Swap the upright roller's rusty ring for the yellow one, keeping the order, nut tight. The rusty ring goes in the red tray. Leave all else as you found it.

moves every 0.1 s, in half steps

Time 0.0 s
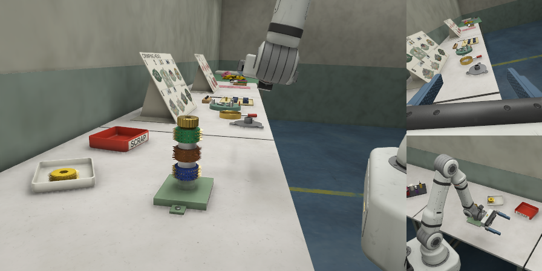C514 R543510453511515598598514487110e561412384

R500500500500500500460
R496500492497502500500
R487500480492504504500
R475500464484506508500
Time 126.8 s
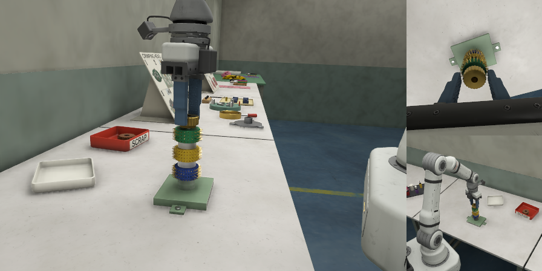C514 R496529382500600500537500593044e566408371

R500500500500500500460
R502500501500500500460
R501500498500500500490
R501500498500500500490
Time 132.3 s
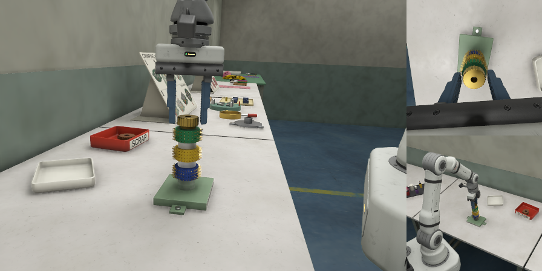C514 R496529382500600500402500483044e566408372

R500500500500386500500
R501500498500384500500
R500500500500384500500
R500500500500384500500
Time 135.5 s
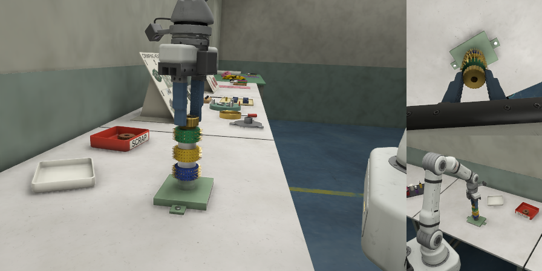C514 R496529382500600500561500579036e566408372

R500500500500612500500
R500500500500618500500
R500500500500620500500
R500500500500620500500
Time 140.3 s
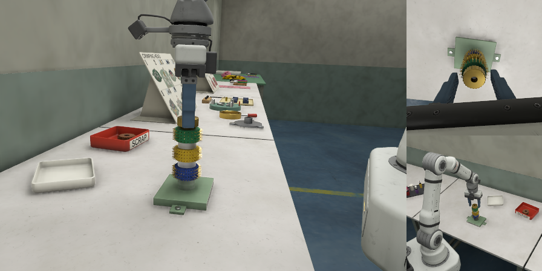C514 R496529382500600500492500600054e566408371

R501490498
R501476498
R503452500500500507500
R508426499501500518500
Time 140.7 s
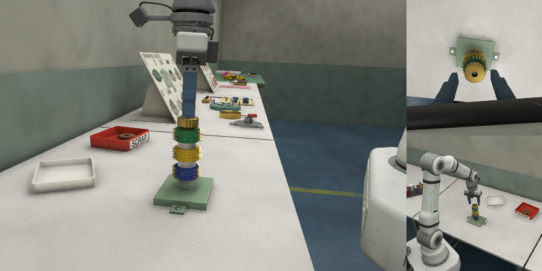C514 R496523382497600500493499600054e569407371

R521414498505500531500
R538418496505500536500
R546434495505500534500
R548450493504500528500
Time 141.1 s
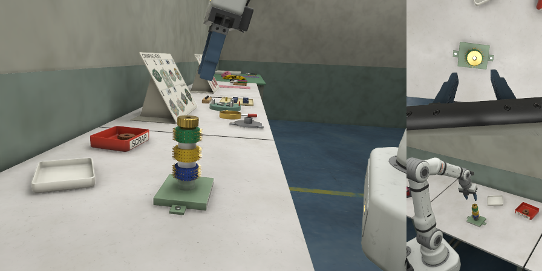C514 R504507381474596504494494600054e595401367

R539468494503500520500
R525482496502500511500
R511492498501500506500
hold
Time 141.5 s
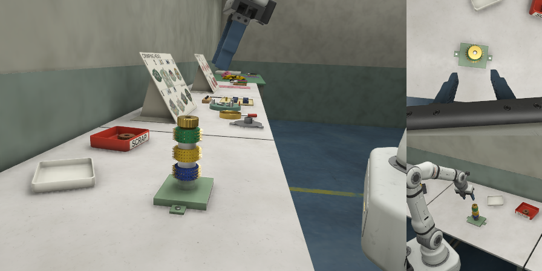C514 R509504380466594505494492600054e608401365

hold
R500500500
hold
hold
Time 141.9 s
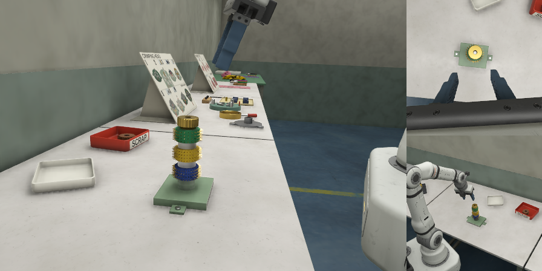C514 R509504380466594505494492600054e608401365

hold
hold
hold
hold
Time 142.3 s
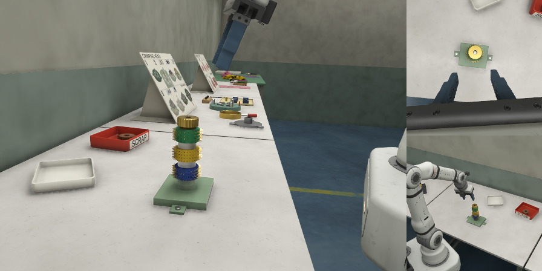C514 R509504380466594505494492600054e608401365

done
